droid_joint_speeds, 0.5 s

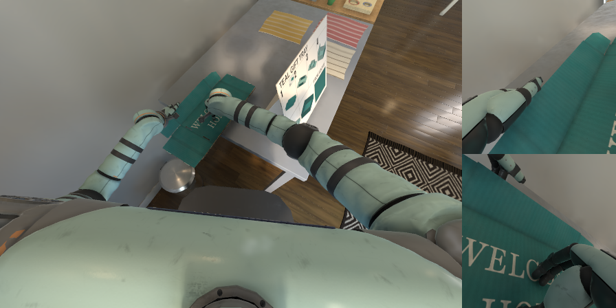R joints 61 -3 -61 50 42 -58 55, 521 144 815, 1 1 -100, 86 51 1, 38, tips 13 13 104, 17 63 106, 3 64 105. L joints 7 35 -15 105 33 -66 87, 481 286 818, 23 -37 -90, -85 -53 0, 0, tips 54 -81 67, 19 -70 89, 4 -70 94. Torso joints 295. Base. Head 6 63. Camera 89 8 1400, 39 4 -92, 10 -100 -1

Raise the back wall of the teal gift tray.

[0.00, 0.00, 0.00, 0.00, 0.00, 0.00, 0.00, 0.55, 0.000, 0.003, -0.001, 0.002, 0.001, -0.001, -0.001, 0.002, 0.000, -0.06, 0.20, -0.06, 0.08, 0.31, 0.37, -0.33, 1.00, 0.000, 0.000, 0.000, 0.001, 0.005, -0.002, 0.000, 0.000, 0.000, 0.000, 0.000, 0.000, 0.000, 0.00, 0.00]
